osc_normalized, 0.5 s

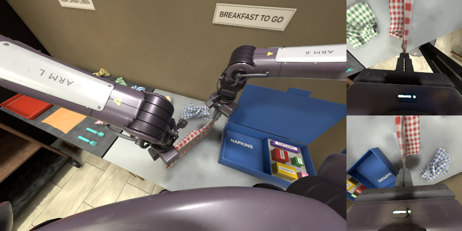R 435 -261 220, -1 0 -100, 87 50 -1, 2. L 282 0 218, 0 0 -100, -87 -50 0, 2. Base. Head -8 52. Camera 130 -12 670, 61 -8 -79, -14 -99 0

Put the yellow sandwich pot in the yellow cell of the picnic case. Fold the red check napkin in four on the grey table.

[-0.183, -0.104, -0.212, 0.000, 0.000, 0.000, 1.00, -0.182, -0.103, -0.208, 0.000, 0.000, 0.000, 0.93, 0.000, 0.000, 0.000, 0.000, 0.000]
